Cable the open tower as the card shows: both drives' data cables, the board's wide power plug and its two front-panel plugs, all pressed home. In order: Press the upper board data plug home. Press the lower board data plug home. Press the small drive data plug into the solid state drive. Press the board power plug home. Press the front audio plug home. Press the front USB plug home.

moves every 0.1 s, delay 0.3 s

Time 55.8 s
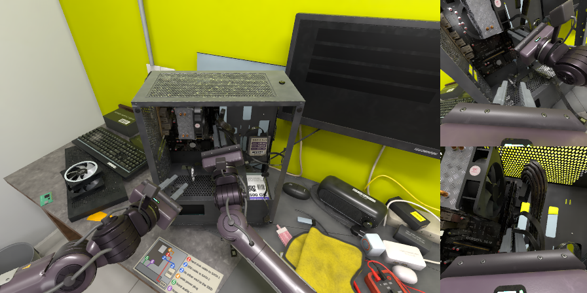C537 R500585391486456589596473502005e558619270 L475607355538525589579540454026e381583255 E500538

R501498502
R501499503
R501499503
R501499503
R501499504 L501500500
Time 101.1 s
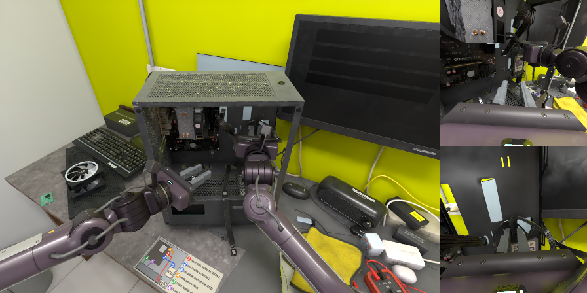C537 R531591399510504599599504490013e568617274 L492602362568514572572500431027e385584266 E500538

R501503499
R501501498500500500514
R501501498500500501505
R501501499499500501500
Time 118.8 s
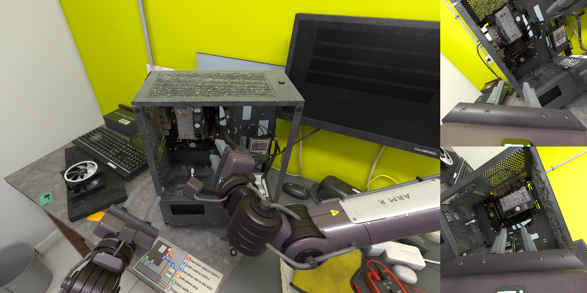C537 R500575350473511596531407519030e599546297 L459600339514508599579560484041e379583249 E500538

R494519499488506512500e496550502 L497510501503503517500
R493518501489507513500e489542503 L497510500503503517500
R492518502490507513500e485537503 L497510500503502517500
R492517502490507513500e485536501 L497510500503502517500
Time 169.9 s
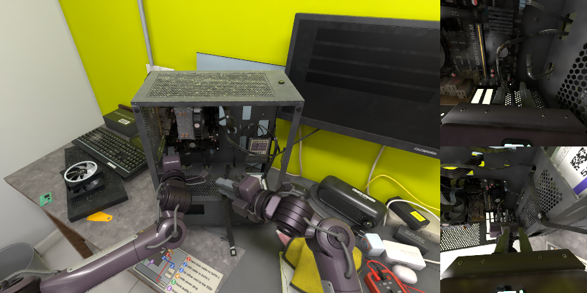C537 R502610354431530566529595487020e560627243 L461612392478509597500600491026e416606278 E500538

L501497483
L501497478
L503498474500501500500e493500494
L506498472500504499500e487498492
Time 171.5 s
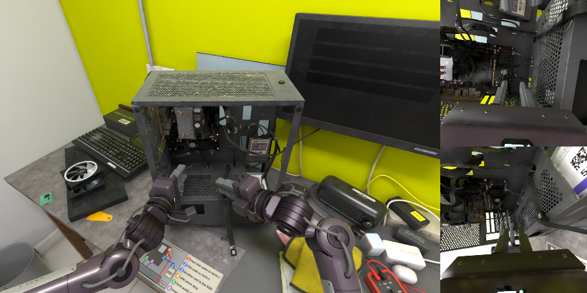C537 R502609354431530566529595487020e560627243 L476612371530508595502600491026e390594265 E500538

hold
hold
hold
L502498500499499508500
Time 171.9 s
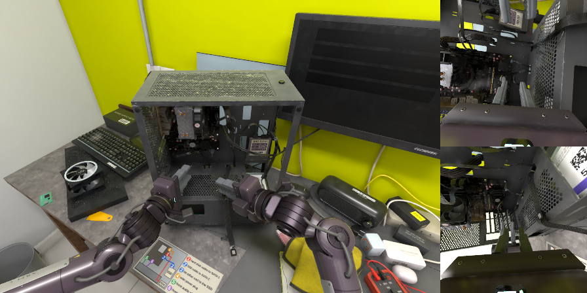C537 R502609354431530566529595487020e560627243 L477613371536508593502600490026e390593265 E500538

R501499499 L503497500497498515500
L504496500497497517500
L503497500497497517500e503494511
L503497500497498517500
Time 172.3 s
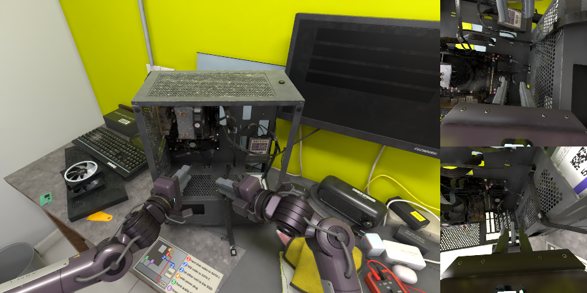C537 R502609354431530566529595487020e560627243 L478612371534512593495599489026e390592266 E500538

L503497499497498517500
L503497499497497517500
L503497499498497516500
L502497499498498513500
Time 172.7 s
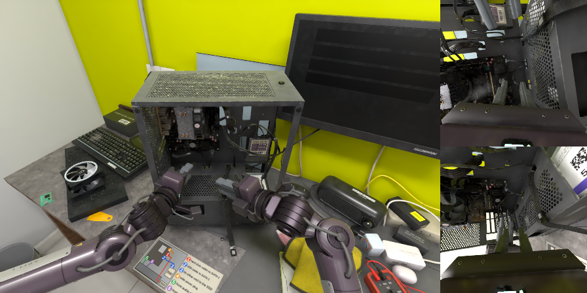C537 R502610354431530566529595487020e560627243 L479612371526524593470594484026e391590270 E500538

L502497499498499510500
L501497500499499507500
L501499499499499504500
hold
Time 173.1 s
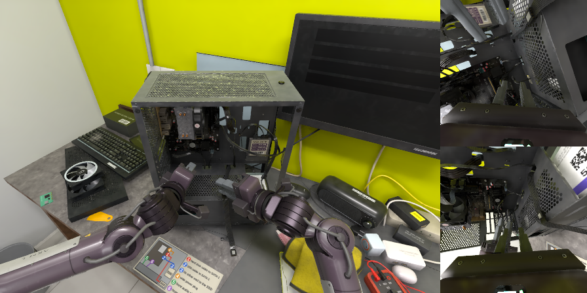C537 R502610354431530566529595487020e560627243 L480611371517532593451584479026e394589275 E500538

hold
hold
L501500499500499493494
L501500500499499485500
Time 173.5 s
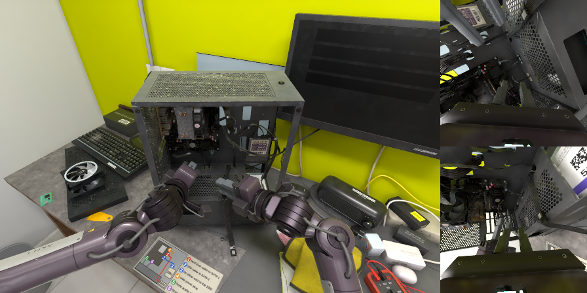C537 R502610354431530566529595487020e560627243 L480611372514534593446581478026e395589275 E500538

L500500500499499483500
L500501500499499483500
L500501500499499483500
L500501500499498483500
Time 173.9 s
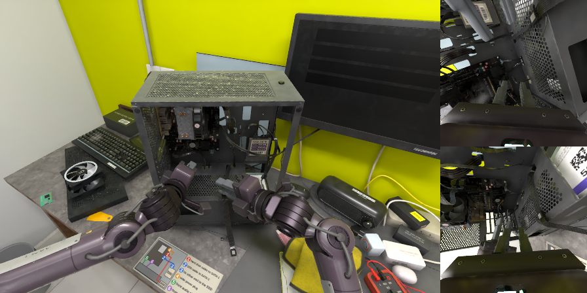C537 R502610354431530566529595487020e560627243 L480611372518533593462589476020e394591273 E500538

L500500500499498483500e498503495
L500500500499499483500
L500500500499499483500
L501500499499499483500
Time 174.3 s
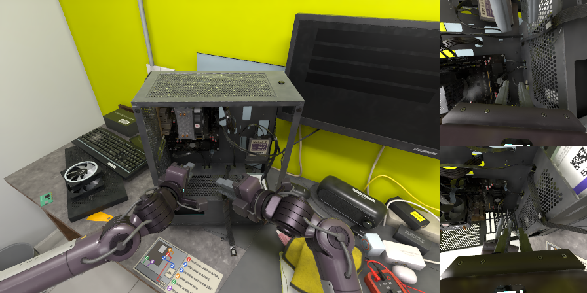C537 R502610354431530566529595487020e560627243 L480611372524529593487596474020e393593269 E500538

L501500500500499484500
L501501502500499486500
L503501506499499489500
L504501510499499492500
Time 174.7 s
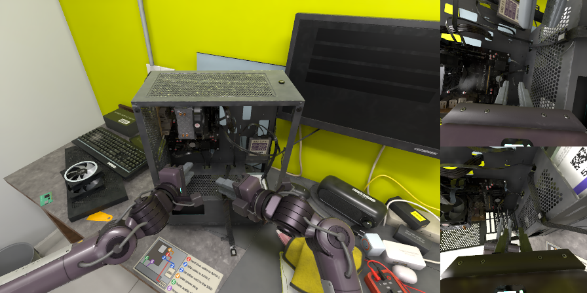C537 R502609354431530566529595487020e560627243 L479612373529523593512595472020e393595266 E500538

L505502511
L505502511
L503501510
L503501507
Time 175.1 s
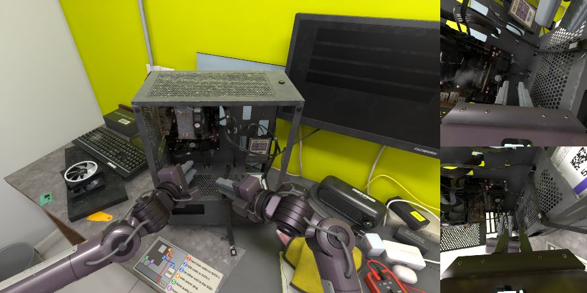C537 R502609354431530566529595487020e560627243 L481613377531520593525593471020e396598268 E500538

hold
hold
L500499499500500500480
hold
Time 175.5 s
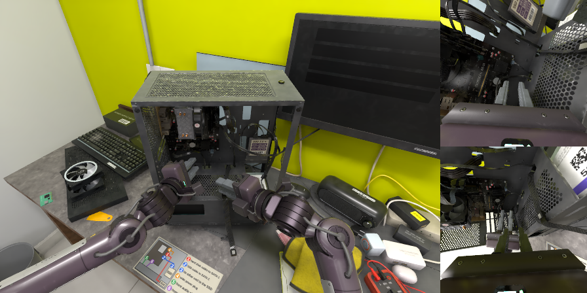C537 R502609354431530566529595487020e560627243 L482613380531520593524593471020e398599269 E500538

hold
hold
hold
hold
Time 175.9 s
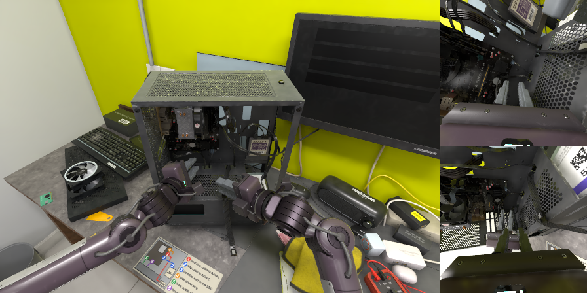C537 R502609354431530566529595487020e560627243 L482613380531520593524593471015e398599270 E500538

hold
hold
L500496491501500501500
L499494485501500503530
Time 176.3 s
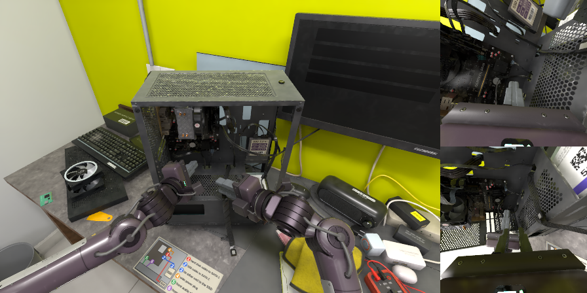C537 R502609354431530566529595487020e560627243 L482613380531520593524593471000e398599270 E500538

L499494485500500507500
L499496488501499511500
L500498492501499514500
L500499495501499517500
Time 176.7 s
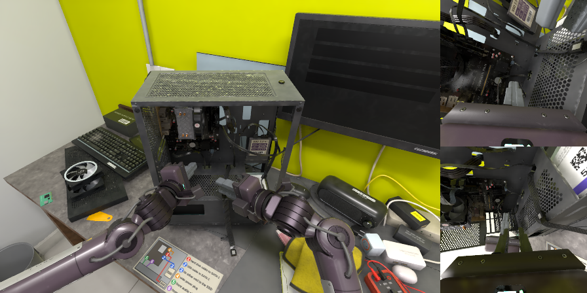C537 R502609354431530566529595487020e560627243 L481612376530522593519594472000e396597268 E500538

L499499495501500518500
L499500494501500517500e501493509
L499500494501499517500
L499499495501499517500
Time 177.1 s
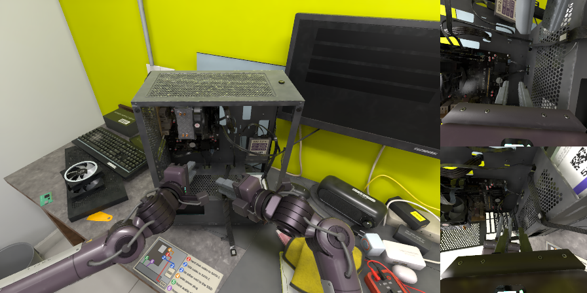C537 R502609354431530566529595487020e560627243 L481611373523526594496596474030e395596270 E500538

L500499496501499515500
L500499496501499512500
L500499497500500507500
L500499498500500504500
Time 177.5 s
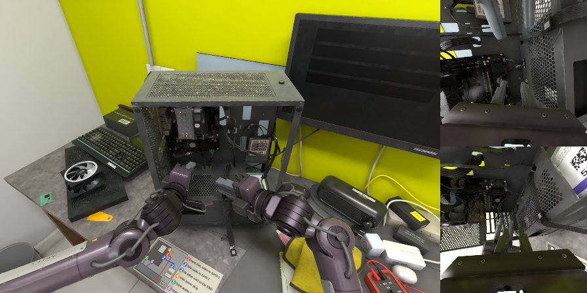C537 R502610354431530566529595487020e560627243 L480612371515530594473593475030e396593273 E500538

hold
hold
hold
L500500499498496493494
